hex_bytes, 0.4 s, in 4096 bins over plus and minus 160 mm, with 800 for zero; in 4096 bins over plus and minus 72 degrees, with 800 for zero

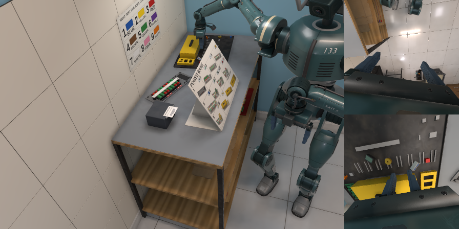R 72 956 1665, 0 100 1, -21 1 -98, 30. L 331 821 726, 0 100 0, 75 0 -67, 110. Base. Camera 1044, -9 68 73, 99 13 0

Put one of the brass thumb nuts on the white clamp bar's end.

93864A98A7FA7FE8F0BA6800800800800800800000800800800
